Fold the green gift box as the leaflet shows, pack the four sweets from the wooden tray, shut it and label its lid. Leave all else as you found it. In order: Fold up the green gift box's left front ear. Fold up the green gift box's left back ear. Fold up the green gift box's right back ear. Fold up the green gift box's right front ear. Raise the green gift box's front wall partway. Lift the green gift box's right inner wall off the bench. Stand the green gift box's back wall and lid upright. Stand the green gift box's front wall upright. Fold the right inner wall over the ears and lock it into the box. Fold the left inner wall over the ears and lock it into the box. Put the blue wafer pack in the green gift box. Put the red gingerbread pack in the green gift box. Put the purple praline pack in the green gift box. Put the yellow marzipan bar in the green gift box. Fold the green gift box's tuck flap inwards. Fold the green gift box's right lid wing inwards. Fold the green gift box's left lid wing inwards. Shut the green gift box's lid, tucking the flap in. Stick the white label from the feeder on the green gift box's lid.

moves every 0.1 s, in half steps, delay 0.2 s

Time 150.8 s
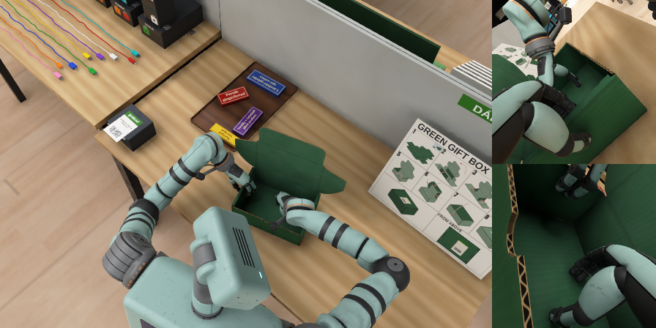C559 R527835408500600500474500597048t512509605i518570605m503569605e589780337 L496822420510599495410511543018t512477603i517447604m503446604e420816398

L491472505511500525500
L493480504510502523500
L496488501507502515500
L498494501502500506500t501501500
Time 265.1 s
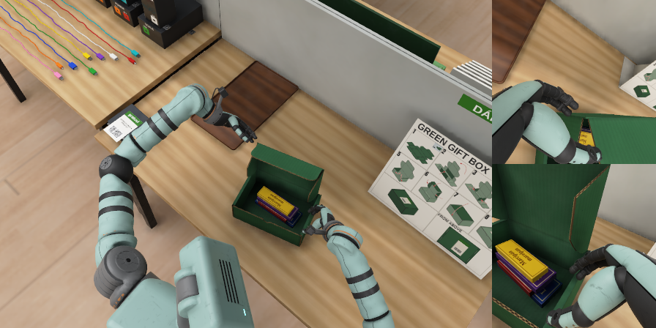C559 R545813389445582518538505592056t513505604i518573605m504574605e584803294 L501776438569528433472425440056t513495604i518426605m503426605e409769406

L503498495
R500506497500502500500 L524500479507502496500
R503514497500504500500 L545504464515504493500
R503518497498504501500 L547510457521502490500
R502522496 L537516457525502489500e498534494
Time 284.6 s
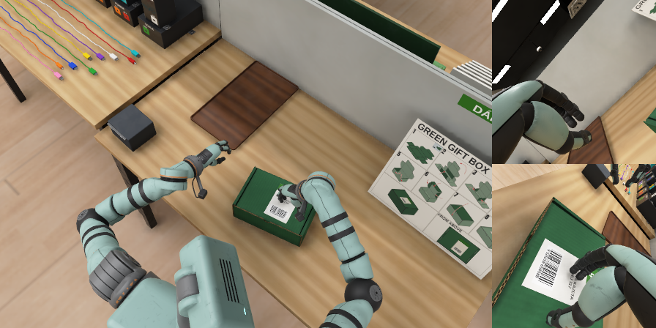C559 R532812401509599490432513572056t513505604i517574606m503574605e571785325 L482795436542579545447562442015t513475604i517448605m503447605e387806383

R498516491
R500506497
R502498496
R497488487e500502500
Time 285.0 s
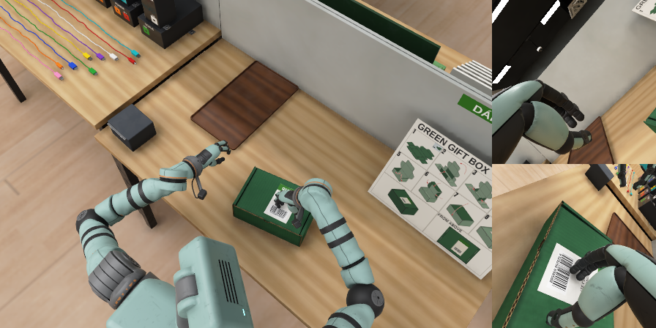C559 R530814397509599491432513572056t513505604i517574605m503573605e572787323 L482795435542579546447562442015t513475604i517448605m503447605e387806383

R490482477
R487488469
R487502469
R491514481
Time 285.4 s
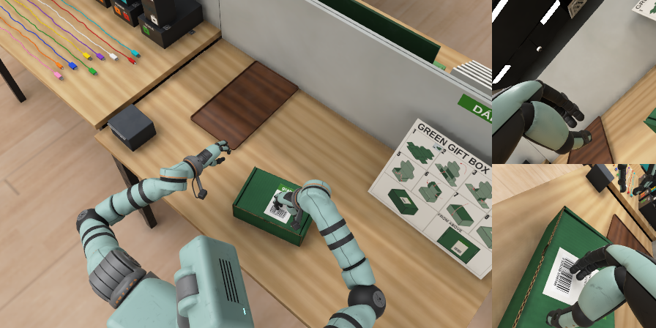C559 R529812395509599490432513572056t513505604i517574606m503574605e573788322 L482795436542579545447562442015t513475604i517448605m503447605e387806383

R499516493
R502506499
R502496499
R506476498
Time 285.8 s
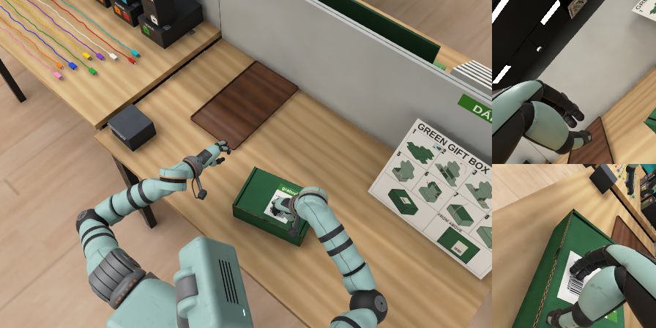C559 R527814391509599491432513572056t513505604i518574606m503573605e574790320 L482795435542579546447562442015t513475604i517448605m503447605e387806383

R507460496
R505468496
R502486496
hold
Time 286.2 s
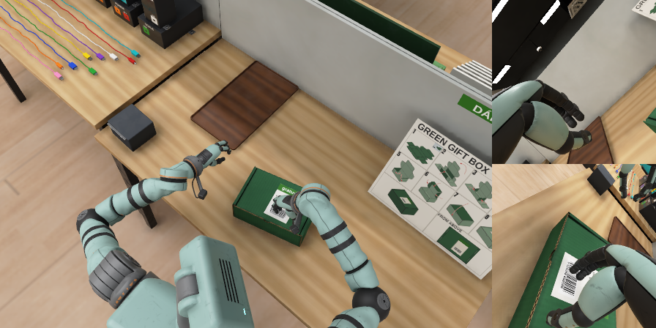C559 R528810391509599490432514572056t513505604i518574606m503574605e575787320 L482795436542579545447562442015t513475604i517448605m503447605e387806383

hold
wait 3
L502496496
hold
hold
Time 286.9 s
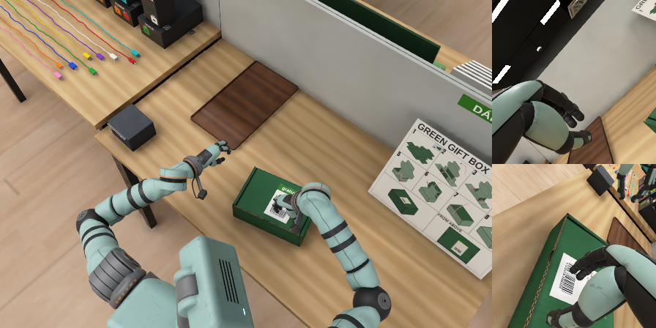C559 R528809391509599490432514572056t513505604i518574606m503574605e576786321 L482795435542579545447562442015t513475604i517448605m503447605e387806383

hold
R532468485 Lt500506500i500493500m500493500
R566440475 Lt500512500i500487500m500488500
R583444468 Lt500517500i500483500m500484500
R592458465e538480459 Lt500513500
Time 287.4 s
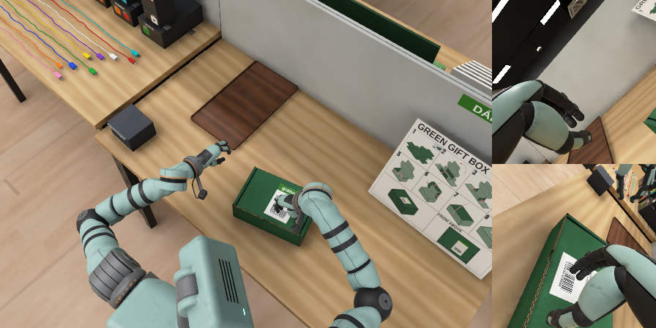C559 R531806390509599490432514572056t513505604i518574606m503574605e577784319 L482795436542579545447562442017t513475604i517447605m503446605e387806383

R597466466e534486457
R596470467e531484457 L500498497
R595470466e529480457
R587470467e524480463
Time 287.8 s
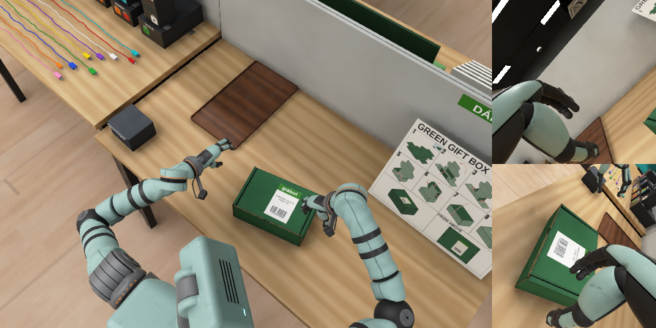C559 R550797384509599491431513572056t513505604i518574606m503574605e587778310 L482795435542579545447562442048t513491604i517430605m503431605e387806383

R553480478
R518492493
hold
R497498500
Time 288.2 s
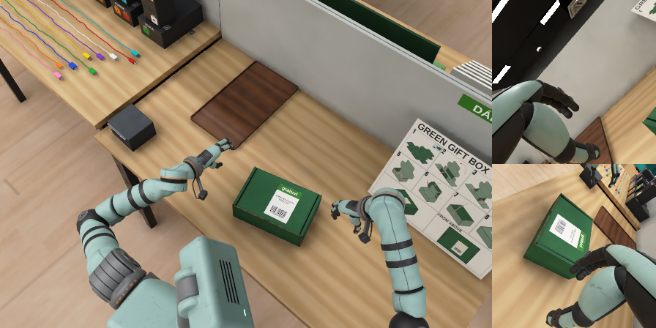C559 R568791378509599490431513572056t513505604i518574606m503574605e592775302 L482795435542579546447562442050t513492604i517430605m503430605e387806383

hold
hold
hold
hold
